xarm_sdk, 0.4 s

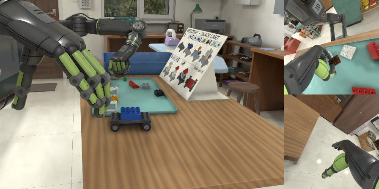R 401 -422 1047, 1 0 -100, 100 0 1, 96, tips 15 -12 123, 21 106 124, 4 106 125, -13 107 122, -28 104 102. L 385 388 879, 1 1 -100, 72 70 1, 8, tips 18 -31 107, 18 -63 107, 6 -45 64, -10 -42 57, -22 -42 52. Base. Camera 528 -783 1180, -4 95 -31, 100 4 2
right.set_servo_cartesian([401.4, -422.2, 1046.5, 179.5, 0.1, 90.1])
right.set_gripper_position(850)
right.move_thumb(15.0, -12.0, 123.1)
right.move_index(21.1, 105.6, 124.2)
right.move_middle(4.0, 106.3, 125.3)
right.move_ring(-12.5, 106.7, 121.6)
right.move_little(-28.1, 104.4, 102.2)
left.set_servo_cartesian([385.3, 388.4, 879.0, 179.2, 0.2, 134.3])
left.set_gripper_position(68)
left.move_thumb(17.7, -30.9, 106.5)
left.move_index(17.8, -62.5, 107.3)
left.move_middle(6.4, -44.6, 64.0)
left.move_ring(-10.4, -42.0, 56.8)
left.move_little(-21.9, -41.5, 51.8)
base.move(0.0, 0.0, 0.0)

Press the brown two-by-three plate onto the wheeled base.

right.set_servo_cartesian([401.6, -422.2, 1046.5, 179.5, 0.1, 90.1])
right.move_thumb(14.9, -12.0, 123.1)
left.set_servo_cartesian([395.4, 273.9, 890.4, 179.8, 0.3, 154.1])
left.set_gripper_position(0)
left.move_thumb(18.6, -37.4, 103.5)
left.move_index(18.9, -56.0, 104.3)
left.move_middle(6.4, -44.7, 62.8)
left.move_ring(-10.6, -42.2, 56.6)
left.move_little(-21.9, -41.5, 50.8)
